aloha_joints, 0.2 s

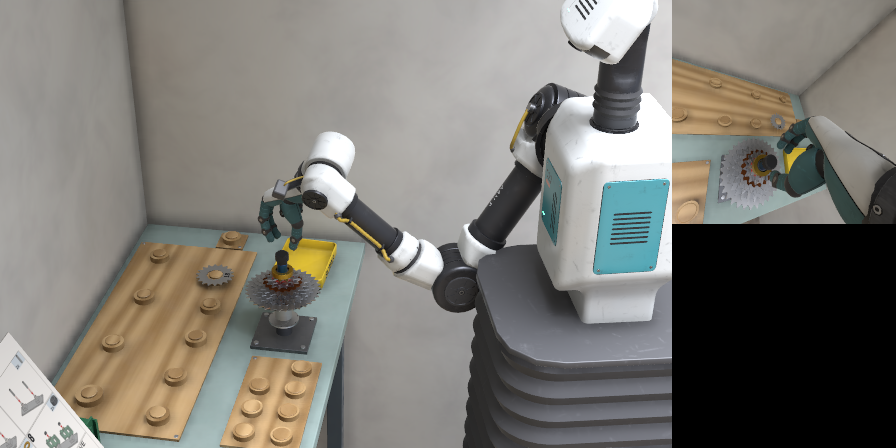R joints 24 -2 112 -29 -105 32, 472 -296 214, 0 0 -100, 68 -73 0, 34, tips 15 23 124, 24 71 125, 6 72 125, -10 40 66, -21 39 60. Torso joints 366. Base. Camera 495 1291 1208, -6 -85 -52, -100 7 0
[0.427, -0.031, 1.953, -0.504, -1.840, 0.557, 0.35, 0.015, 0.023, 0.124, 0.024, 0.071, 0.125, 0.006, 0.072, 0.125, -0.010, 0.040, 0.066, -0.021, 0.039, 0.060, 0.366, 0.000, 0.000, 0.000]

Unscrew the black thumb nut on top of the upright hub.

[0.387, -0.033, 1.924, -0.502, -1.784, 0.597, 0.35, 0.015, 0.022, 0.124, 0.024, 0.071, 0.125, 0.006, 0.072, 0.125, -0.010, 0.040, 0.065, -0.021, 0.039, 0.060, 0.366, 0.000, 0.000, 0.000]
